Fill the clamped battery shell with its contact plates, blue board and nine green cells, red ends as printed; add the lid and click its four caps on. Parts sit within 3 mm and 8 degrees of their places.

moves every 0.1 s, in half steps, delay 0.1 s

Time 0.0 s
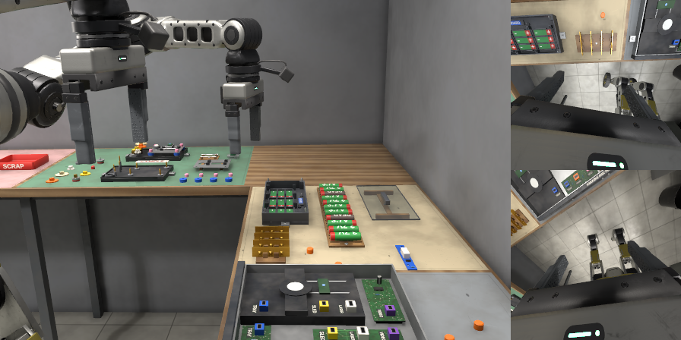C517 R453540404500600500469500405110e426498339 L493560491500600500469500405110e432505531

hold
B500500502
B500500508
B500500517
B500500527
L499500502 B500500535
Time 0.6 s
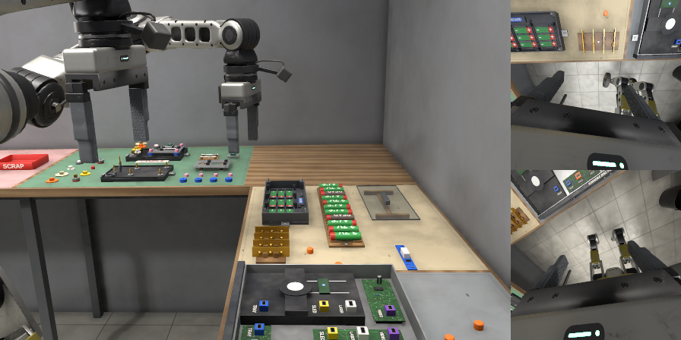C517 R453540406500600500471500404110e428498340 L491560494500600500471500404110e429505532

B500500543
R500500503 L499500502 B500500550
B500500557
B500500563
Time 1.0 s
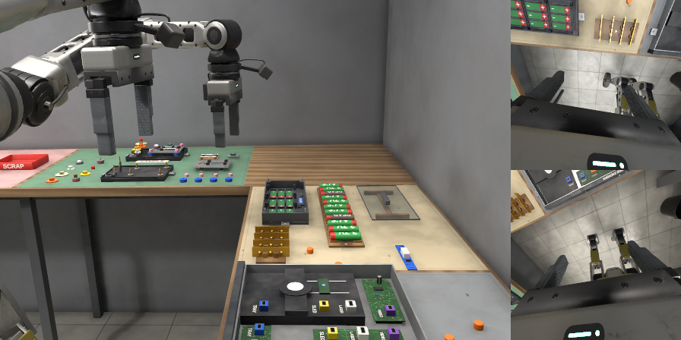C517 R454540417500600500483500401110e437498348 L481560509500600500483500401110e415505539

L499500501 B500500568
B500500573
B500500577
B500500581
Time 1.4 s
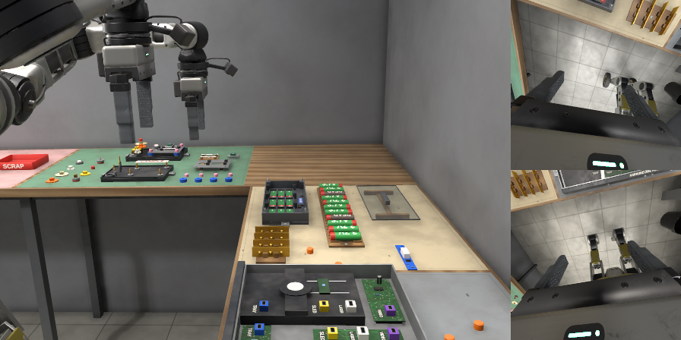C517 R453540437500600500506500400110e454498368 L457560532500600500506500400110e383505547

B500500583
B500500584
B500500584
B500500583
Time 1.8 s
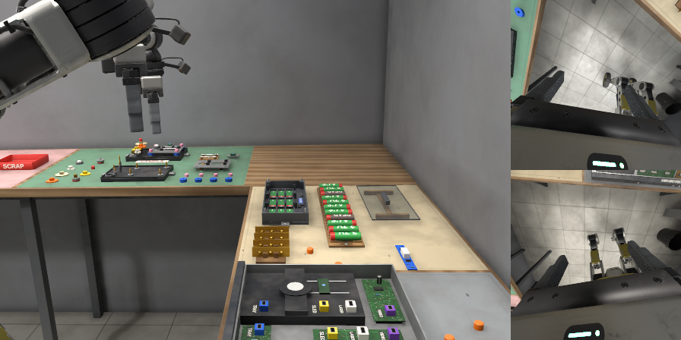C517 R447540454500600500527500404110e462498385 L431560548500600500527500404110e359505547

B500500581
B500500579
B500500576
B500500571
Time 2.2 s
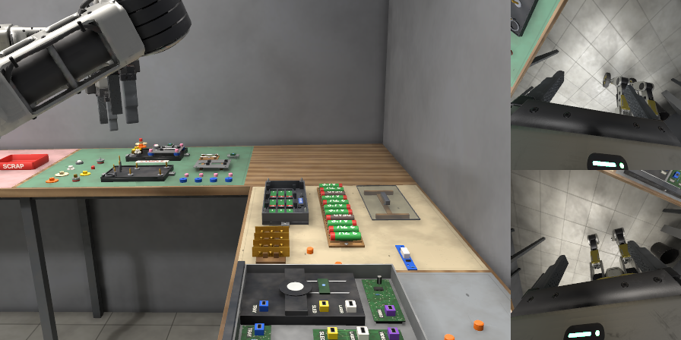C517 R435540474500600500552500414110e468498414 L395560560500600500552500414110e322505538

B500500566
B500500560
B500500554
B500500547
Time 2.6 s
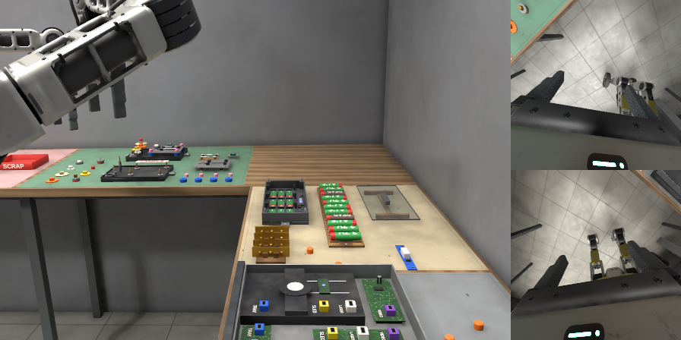C517 R424540486500600500567500426110e468498432 L367560563501600500567500426110e301505528

L502500500 B500500539
B500500531
R502500498 B500500522
L502500500 B500500513
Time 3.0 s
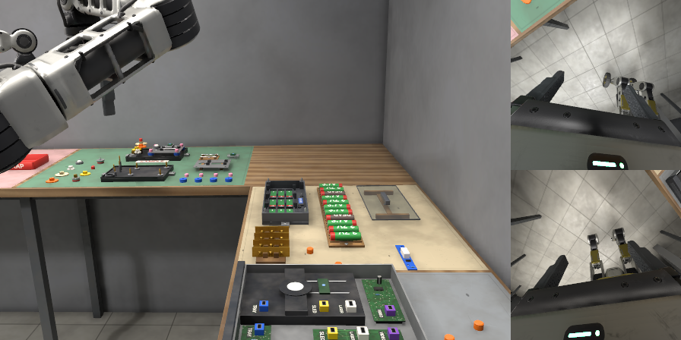C517 R417540491500600500574500433110e466498440 L353560562500600500574500433110e293505522

B501500505
B508500501
L502500500 B520500500
B534500500
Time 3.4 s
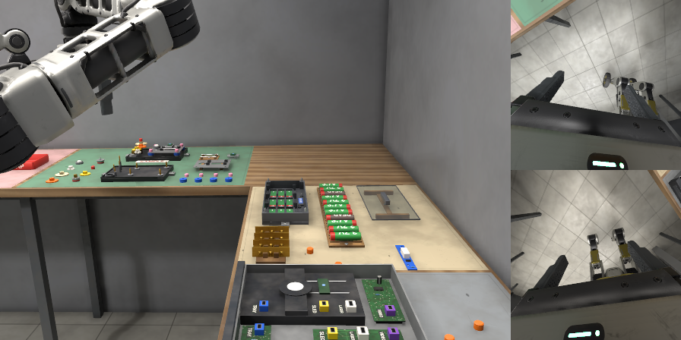C517 R416540493500600500576500435110e468498445 L351560563500600500576500435110e293505523

B546500500
B555500501
B561500501
B564500501
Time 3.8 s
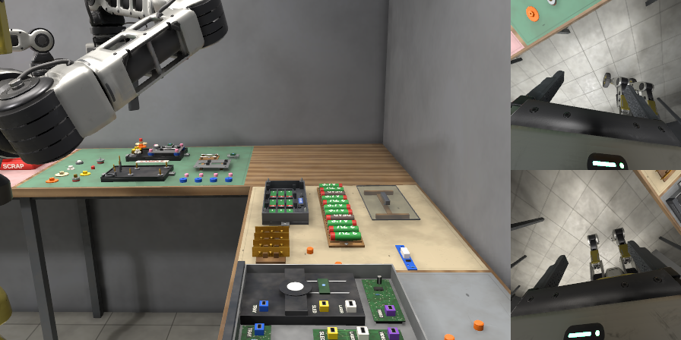C517 R427540506500600500576500435110e478498456 L362560576500600500576500435110e303505535

B563500501
B559500501
B552500501
B542500500
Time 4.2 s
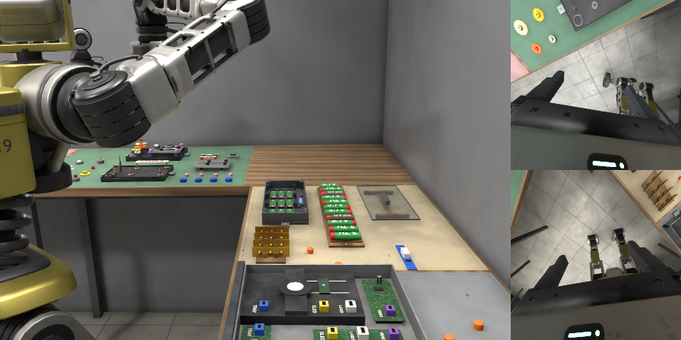C517 R447541529500600500576500435110e499498481 L381561599500600500576500435110e324504559

B530500500
B517500500
B506500498
B502500491
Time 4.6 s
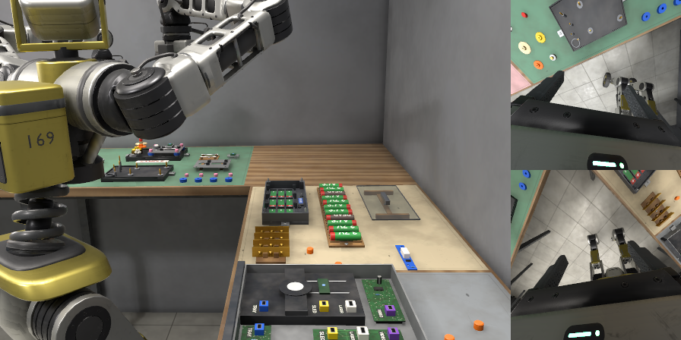C517 R454541538500600500576500435110e505498488 L389561607500600500576500435110e329504565

B505500480
B510500467
B514500456
R504500499 L504500501 B517499447
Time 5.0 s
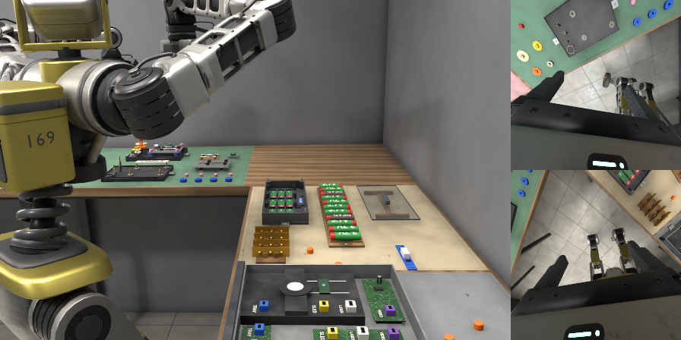C517 R459540536500600500573500431110e507498484 L397560609500600500573500431110e336505571

R502500498 B520499439
B522499431
B524498425
B525498422
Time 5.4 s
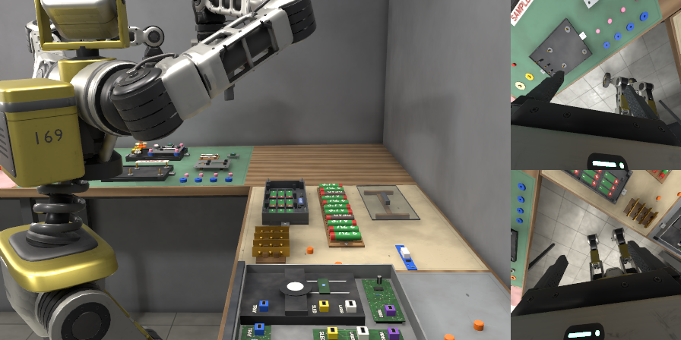C517 R479540531500600500557500418110e517498467 L434560615500600500557500418110e371504592

B525498421
L502500500 B524498421
B524498422
B523499425
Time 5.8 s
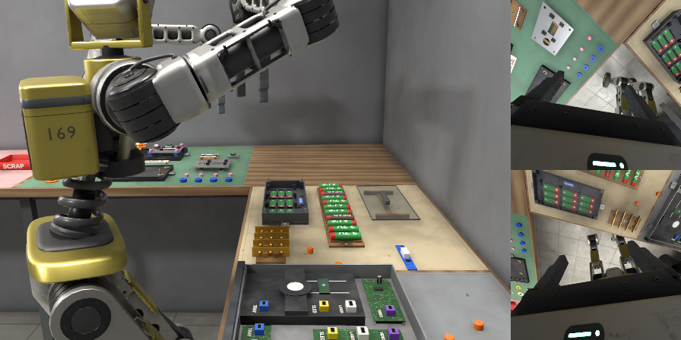C517 R500540519500600500536500407110e522498449 L476560612500600500536500407110e410504604

B522499430
L498500501 B519499437
B517499446
B514499456
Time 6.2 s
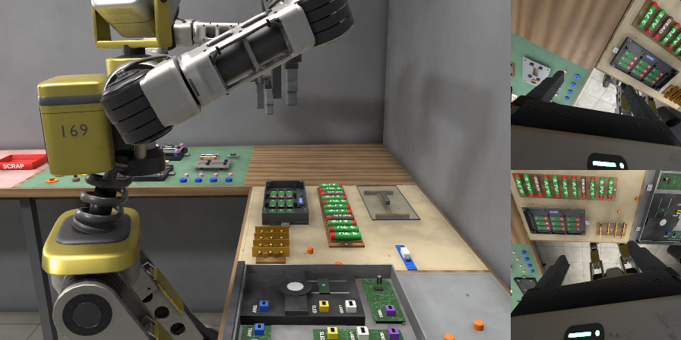C517 R515541508500600500519500402110e523498437 L507560603500600500519500402110e435504607

L498500501 B511499466
B507500477
L496500500 B503500488
R498500504 L495500503
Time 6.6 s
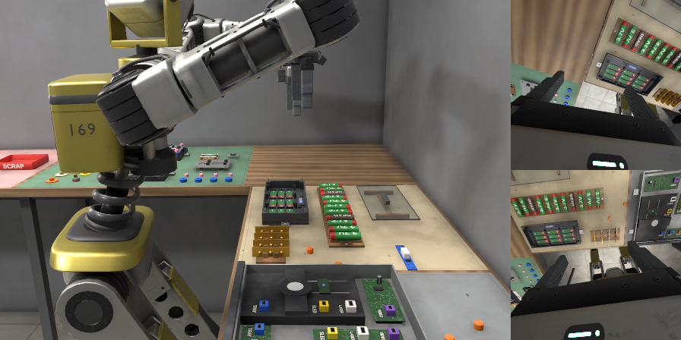C517 R522541499500600500508500400110e523498428 L525560595500600500508500400110e454504607

hold
R500500500
hold
hold
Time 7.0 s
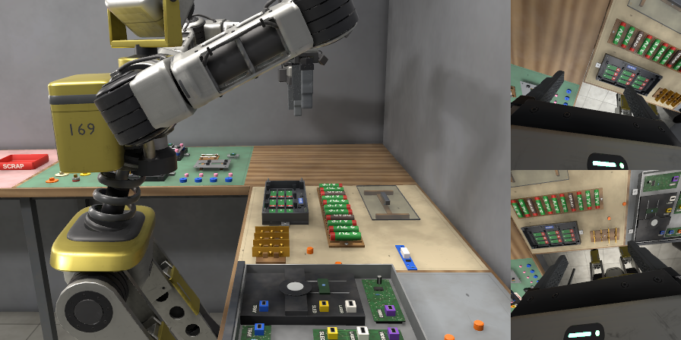C517 R522541499500600500508500400110e522498428 L525560594500600500508500400110e454505607

hold
E496501
E478505
E448511
E413519
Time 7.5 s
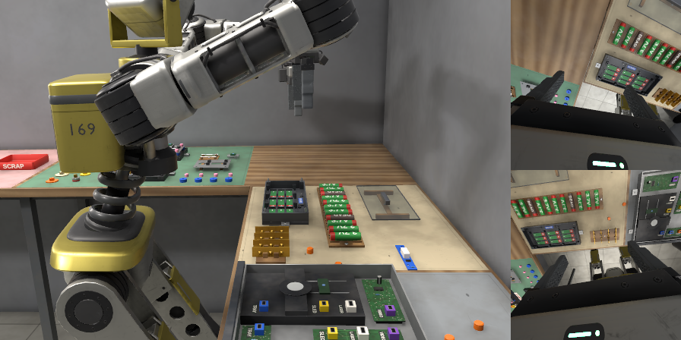C517 R522541499500600500508500400110e523498428 L525560594500600500508500400110e454505607

E384525
E367528
E366528
E380525
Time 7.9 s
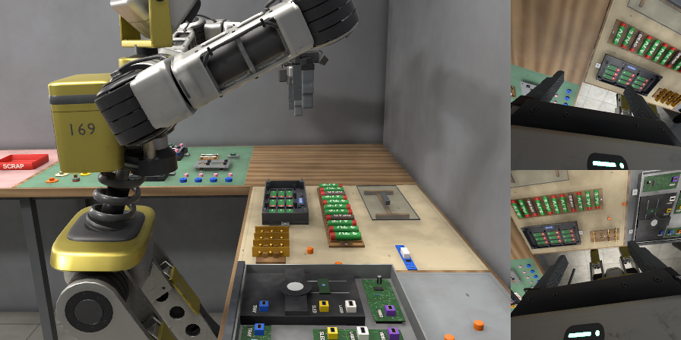C517 R522541499500600500508500400110e523498428 L525560594500600500508500400110e454505607

E409520
E445512
hold
hold
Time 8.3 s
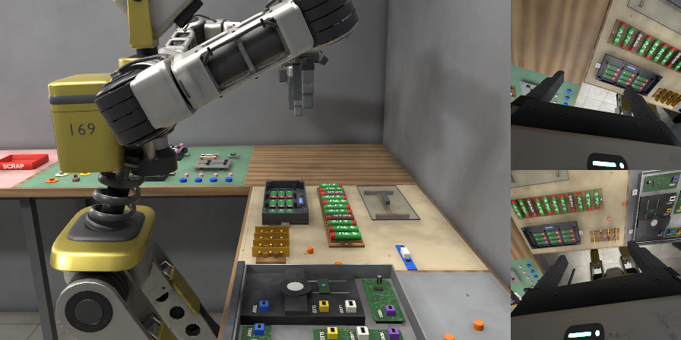C517 R522541499500600500507500400110e523498428 L525560594500600500508500400110e454505607

hold
hold
hold
hold
R501500482
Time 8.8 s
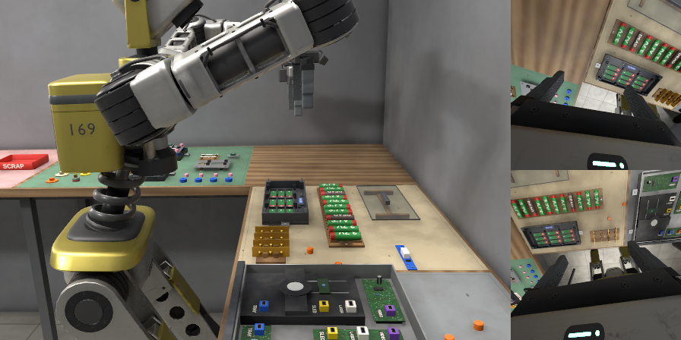C517 R522541499500600500508500400110e523498428 L525560594500600500508500400110e454505607

R503500458
R503500428
R505500404
R506500392
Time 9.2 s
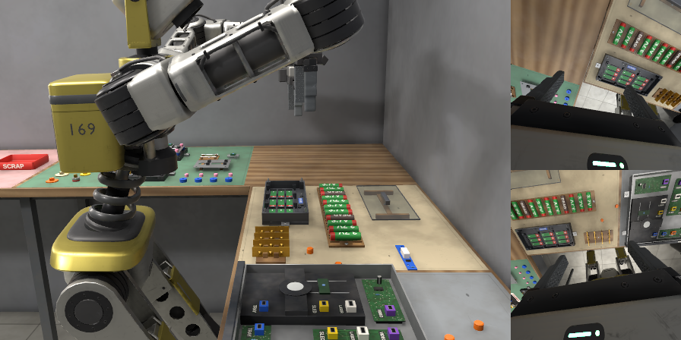C517 R522541488500600500508500400110e523499420 L525560595500600500508500400110e454505607

R506500390e478516398
R506500390e468516397
R506500388e461520401
R506500388e449514404
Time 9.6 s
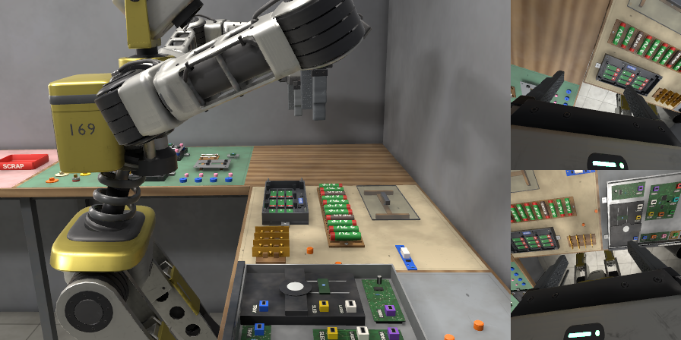C517 R524541461500600501507501400110e516504392 L525560595500600500508500400110e454505607

R506500390e439510407
R506498392e436518415
R506498390e437528425
R506500390e435532431
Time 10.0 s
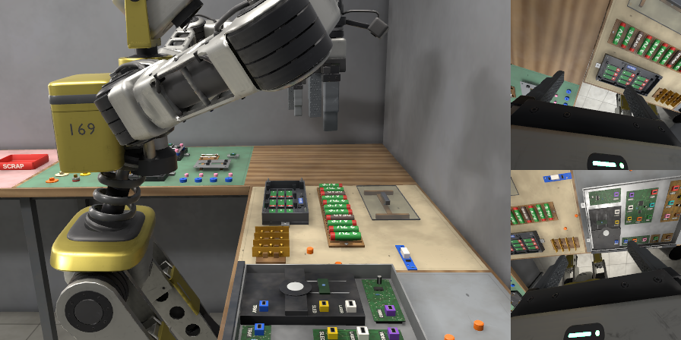C517 R525540438500600501508501400110e502508373 L525561594500600500508500400110e454505607

R506500390
R506500390
R506500390
R506500390
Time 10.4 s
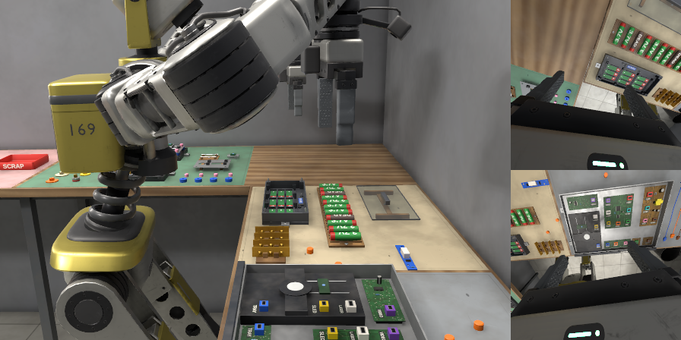C517 R526540417500600501508501400110e492514363 L525560594500600500508500400110e454505607

R506500392e434514469
R508500398e434500475
R507500410e447496484
R505500436e463498489
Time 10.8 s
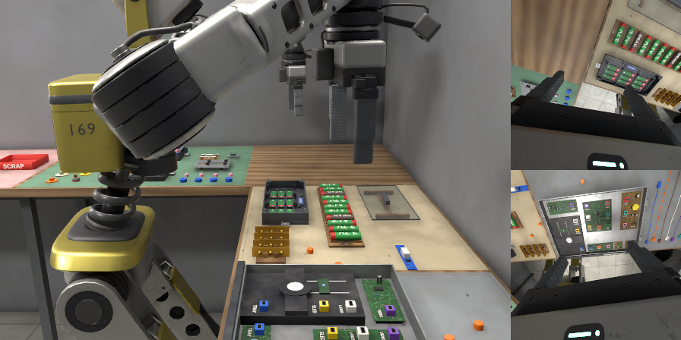C517 R528541393500600501508501400110e475518356 L525560594500600500508500400110e454505607

R503500460e478498494
R501498482
hold
hold
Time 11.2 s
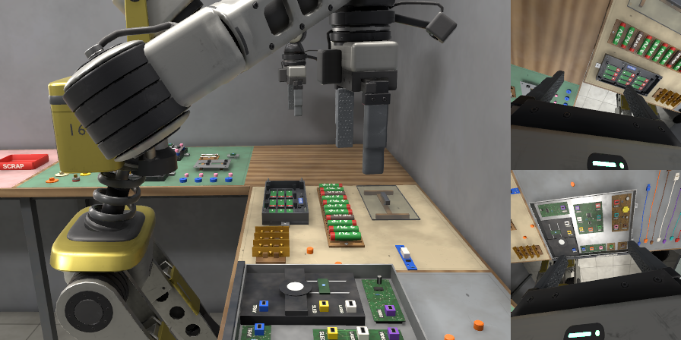C517 R528541388500600500508500400110e472518355 L525560594500600500508500400110e454505607

hold
hold
L498502500
L496504502498496500500
L492508503498492500500
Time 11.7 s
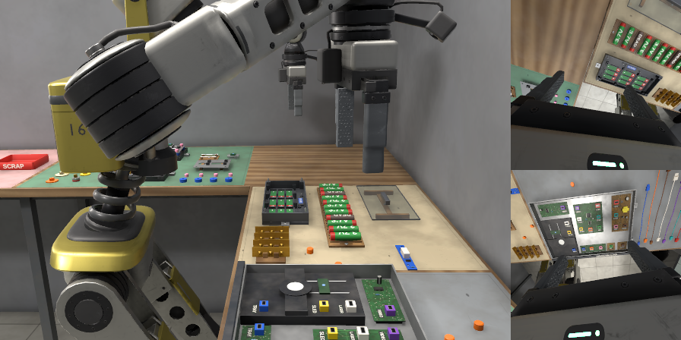C517 R528540388500600500508500400110e472518355 L525561594500600500508500400110e454505607

L488514505496490500500e488514505
L486522505494488500500e483518507
L482526503492486499500e481526509
R500500500 L480532499490482501500e479534510
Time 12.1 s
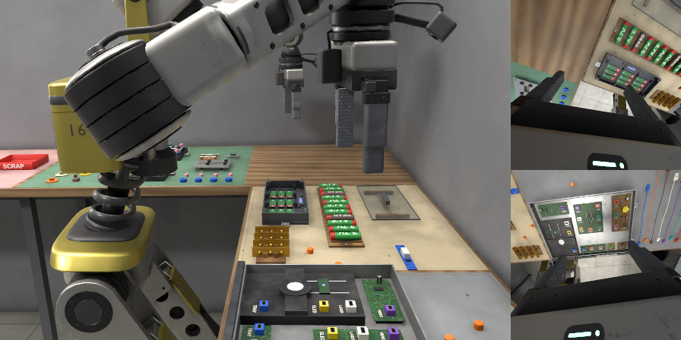C517 R528540388500600500508500400110e472518355 L522564595501600496516496401110e450509609

L481538493488480501500e481542511
L483544485486480503500e483550511
L484548475484482503500e487554509
L489552463482482503500e491562507
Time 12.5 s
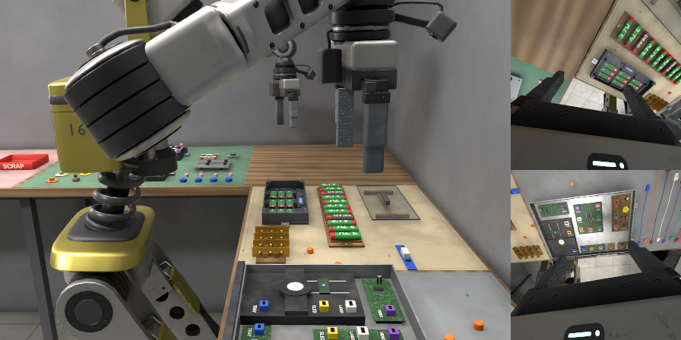C517 R528541388500600500508500400110e472518355 L518573593501599487530487405110e446520611

Re502500500 L494552447480484502500e498568506
L499552434480488504500e508572503
L506548418480492504500e522574498
L509544404480496504500e529572494
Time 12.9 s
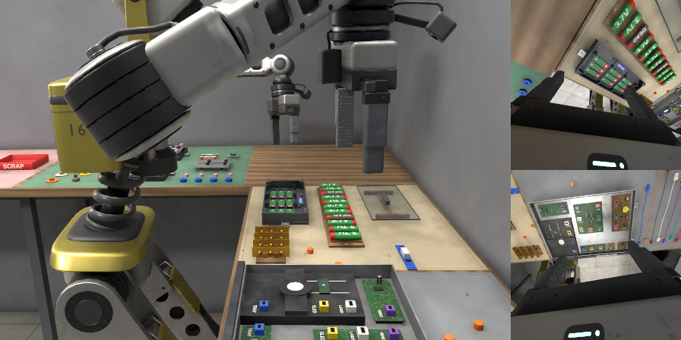C517 R528540388500600500508500400110e472518355 L517584581500596472540475412110e448535612

L514536391482500505500e543568489
L515526381484504505500e555562484
L513516375486508505500e566554479
L510508370490510503500e572544475
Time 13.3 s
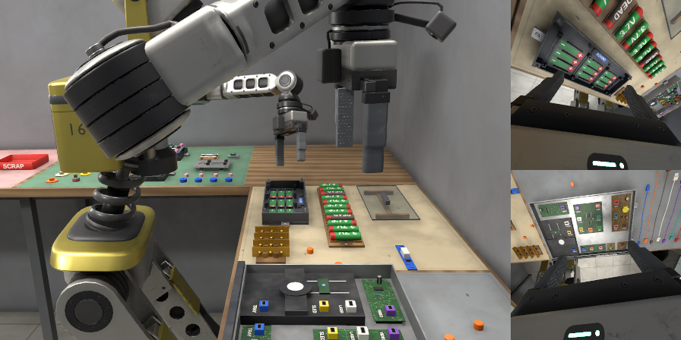C517 R528540388500600500508500400110e472518355 L520590561497592461541466415110e455546610

L504500370494514502500e580532470
L497494373498518502500e587520466
L491490381500520500500e587508462
L484488393504520498500e585498458
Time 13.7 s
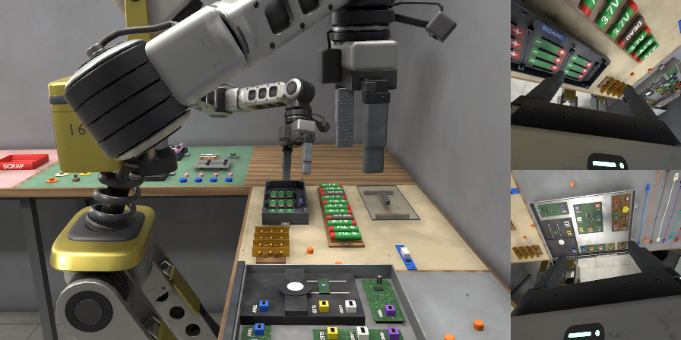C517 R528541388500600500507500400110e472518355 L521590530490590458531463412110e477553601

L477488404510520497500e583484458
L472490418515520493500e582474454
L471494432517520493500e576466452
L470498446517518491500e566460453
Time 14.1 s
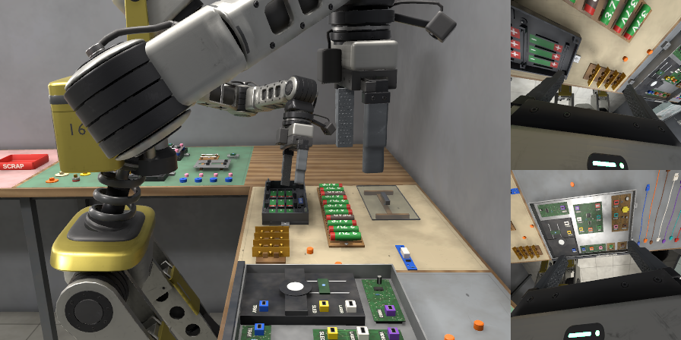C517 R528541388500600500508500400110e472518355 L516588512487593466518469407110e491550594

L471500460519516491500e557454456
L474502472519514489500e549454456
L477504482519514489500e541456459
L481506491519512489500e535454463
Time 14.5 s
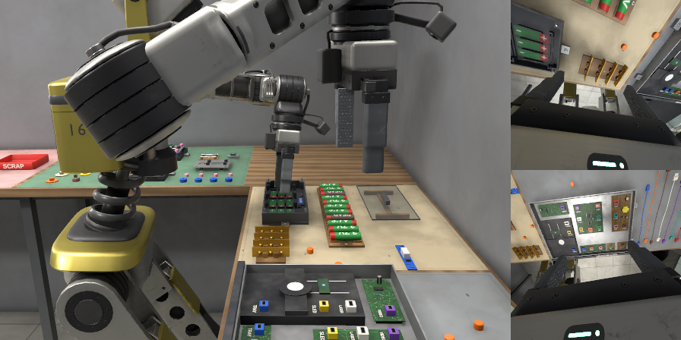C517 R528541388500600500508500400110e472518355 L510588503491598481505482402110e504541584

L486506497517508491500e527460466
L490504499515506491500e522462470
L492504503513504493500e516468475
L494504504510504495500e513478483
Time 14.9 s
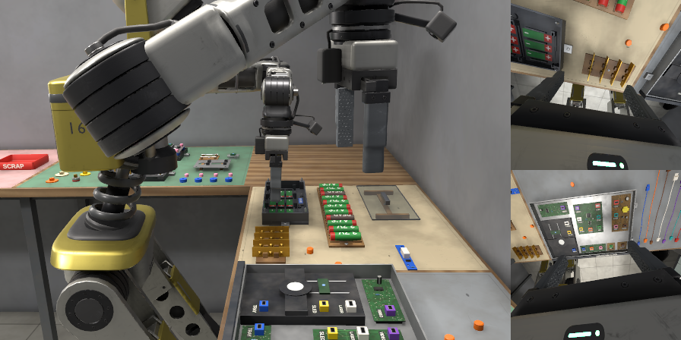C517 R528541388500600500508500400110e472518355 L507590502498600496497496400110e511531576

L498500504506502496500
R500502500 L500502502504502498500
hold
L500500500500500500500
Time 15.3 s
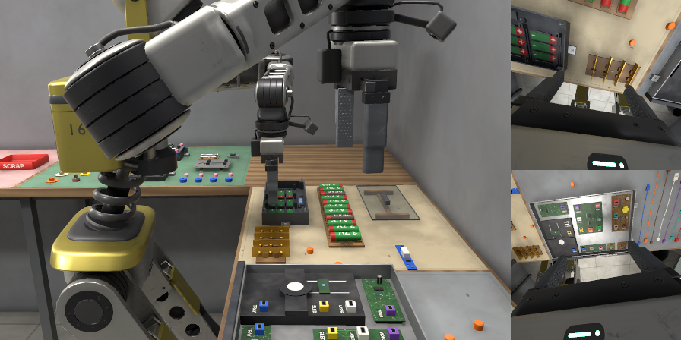C517 R528541388500600500508500400110e472518355 L506590502500600500495500400110e512529574

hold
hold
L498516502500500500460
L498534502500500500460
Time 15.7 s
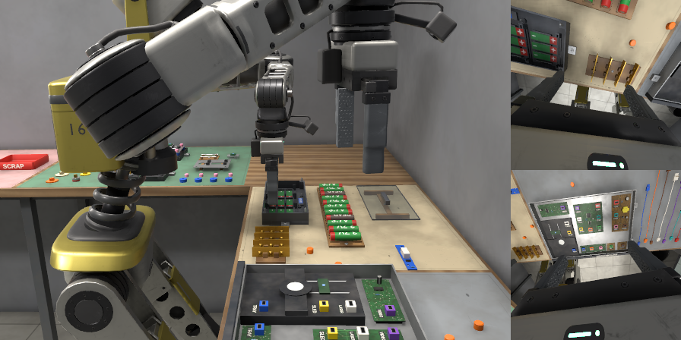C517 R528541388500600500508500400110e472518355 L506590502500600500495500400110e512529574

L496552504500500500460
L496560506500500500460e498528502
L498550504500500500471
L500532502
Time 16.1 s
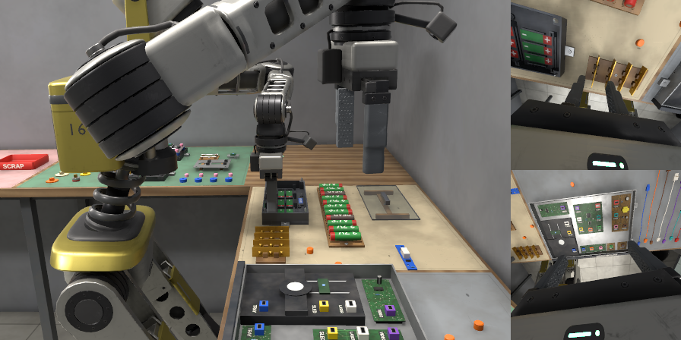C517 R528541388500600500508500400110e472518355 L505600503500600500495500400030e511535574

L500514500
hold
hold
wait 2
L500516500
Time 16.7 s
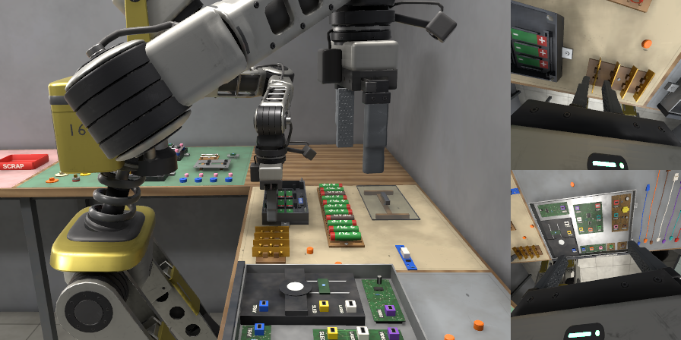C517 R528541388500600500508500400110e472518355 L505604503500600500495500400024e511537574

L500530500
L498536500
L500530502
L500518502
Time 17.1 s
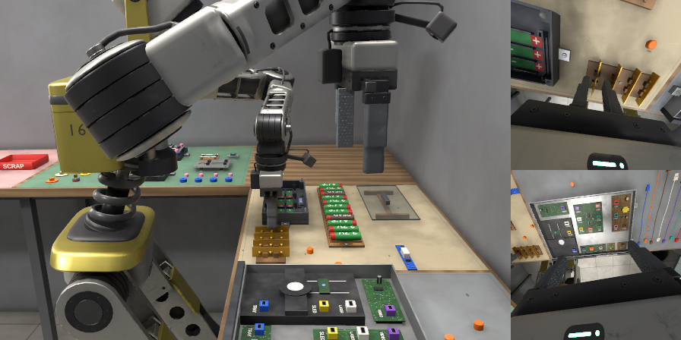C517 R528541388500600500508500400110e472518355 L505609503500600500495500400024e511540574

hold
hold
L500500500500500500476
hold
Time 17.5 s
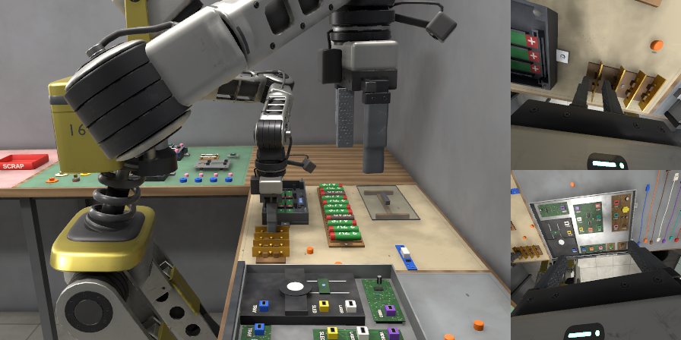C517 R528541388500600500508500400110e472518355 L505611503500600500495500400024e511541574

hold
L500500500
L500496500
L500480500
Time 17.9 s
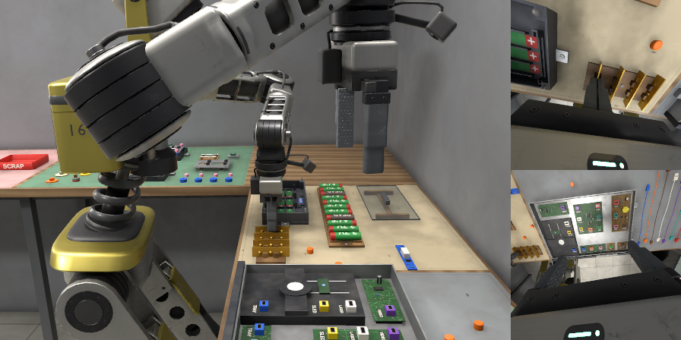C517 R528541388500600500508500400110e472518355 L505611503500600500495500400001e511541574

L502460506
L504450532
L507452565
L511468591e435464587
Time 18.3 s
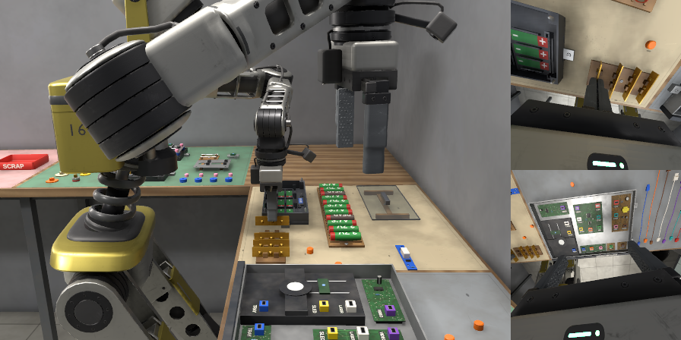C517 R528541388500600500508500400110e472518355 L506603508500600500495500400001e507535581

L512488607e415474594
L512498613e399486593
L511500615e392488582
L511500615
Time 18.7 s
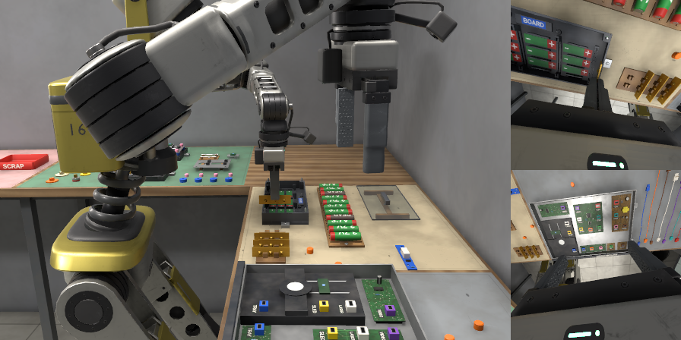C517 R528540388500600500508500400110e472518355 L508600530500600500495500400001e486531601

L514500613
L512500613
L513500615
L513500615
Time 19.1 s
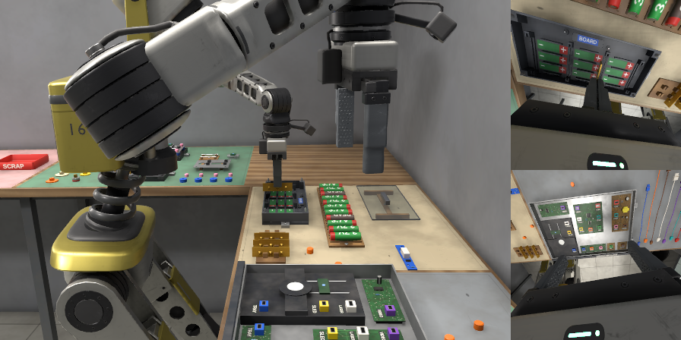C517 R528541388500600500508500400110e472518355 L511600555500600500495500400001e463530610

L514500611
L510506603
L509512589
L506522555
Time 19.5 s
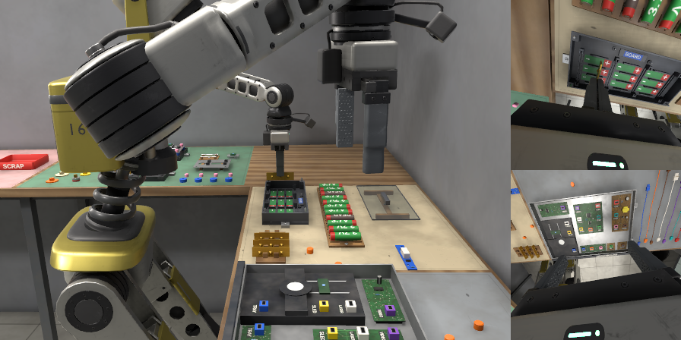C517 R528541388500600500508500400110e472518355 L513601578500600500495500400001e451531612

L502526520
L500518502
hold
hold
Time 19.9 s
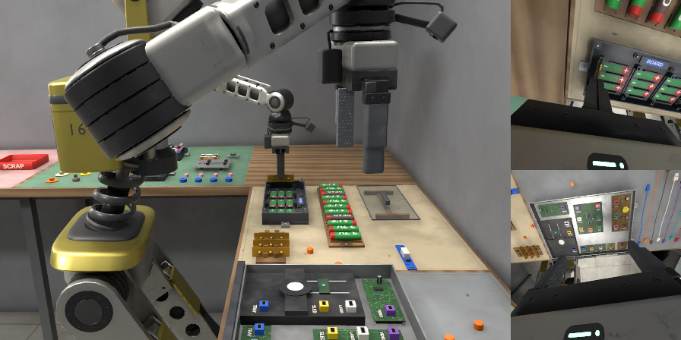C517 R528541388500600500508500400110e472518355 L514605582500600500495500400001e451531612

hold
hold
L502502498
L500504498
L498508498498502500500
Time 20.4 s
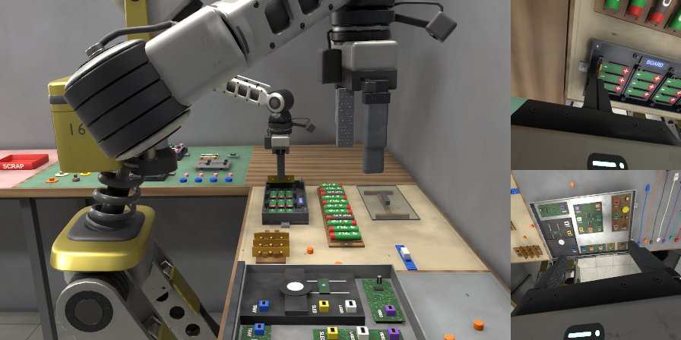C517 R528541388500600500508500400110e472518355 L514605582500600500495500400001e451531612

L498508498
L500510498
L500510500
L500500500
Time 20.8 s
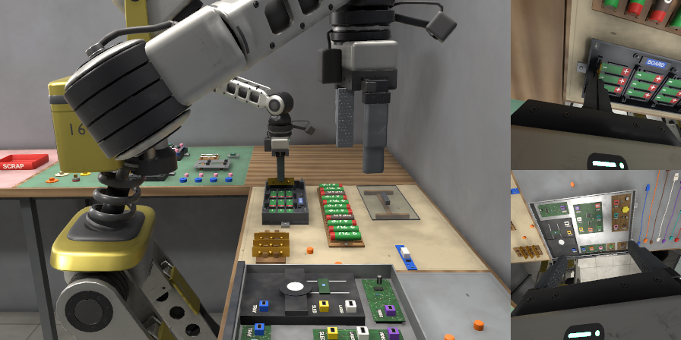C517 R528541388500600500508500400110e472518355 L514607582500600500494500400001e451531612

hold
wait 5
L500494500
L500488500
L500490500
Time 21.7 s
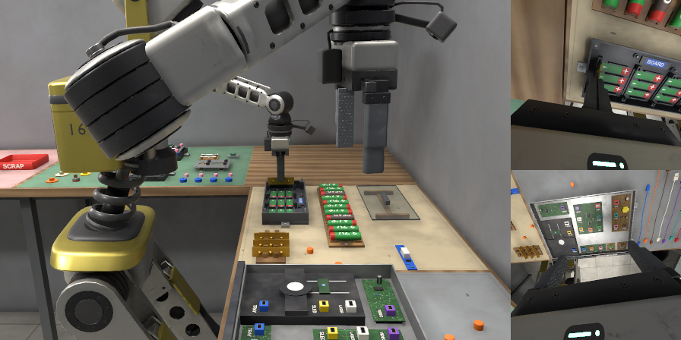C517 R528541388500600500508500400110e472518355 L514606582500600500494500400001e451531612

hold
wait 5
L500502500
L500506500
L500510500502498500500
